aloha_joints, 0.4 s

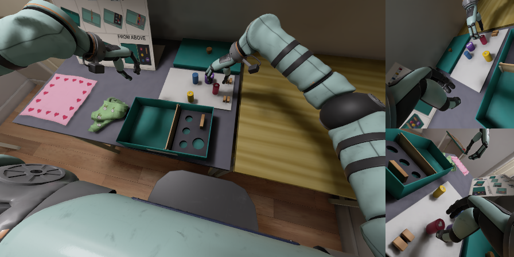R joints 79 28 -50 70 116 -85 -19, 565 24 82, 0 0 -100, -5 100 0, 40, tips 13 13 105, 18 66 105, 4 65 106. L joints 31 98 -12 128 100 -66 48, 458 307 172, 0 1 -100, -94 35 1, 20, tips 13 -23 104, 18 -55 105, 4 -55 105. Torso joints 176. Base. Head 13 54. Camera 169 18 488, 38 13 -91, 22 -97 -5
[0.544, 1.714, -0.216, 2.236, 1.747, -1.155, 0.840, 0.24, 0.013, -0.023, 0.104, 0.018, -0.055, 0.105, 0.004, -0.055, 0.105, 1.381, 0.480, -0.873, 1.224, 2.016, -1.492, -0.332, 0.49, 0.013, 0.013, 0.105, 0.018, 0.066, 0.105, 0.004, 0.065, 0.106, 0.176, 0.000, 0.000, 0.000, 0.227, 0.948]

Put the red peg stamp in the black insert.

[0.543, 1.715, -0.215, 2.236, 1.747, -1.155, 0.840, 0.24, 0.013, -0.022, 0.105, 0.018, -0.055, 0.105, 0.004, -0.055, 0.105, 1.338, 0.460, -0.877, 1.202, 1.975, -1.458, -0.380, 0.49, 0.013, 0.013, 0.105, 0.018, 0.066, 0.105, 0.004, 0.065, 0.106, 0.176, 0.000, 0.000, 0.000, 0.227, 0.948]
